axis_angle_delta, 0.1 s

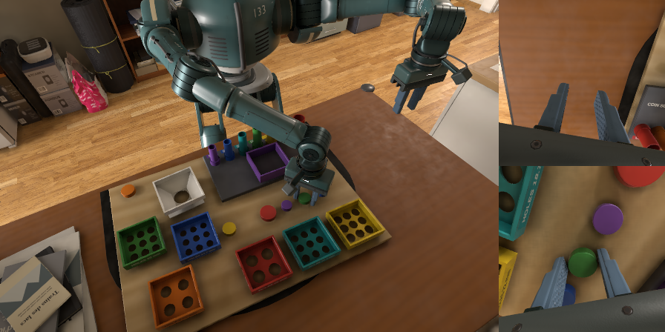R 526 83 27, 0 0 -100, -65 -76 0, 38. L 424 369 196, 1 1 -100, 10 -100 -1, 33. Base. Camera 913 -119 683, -63 9 -77, 21 98 -5

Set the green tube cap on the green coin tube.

right position: 0.0 0.0 0.0; gripper: 0.0
base: 0.0 0.0 0.0
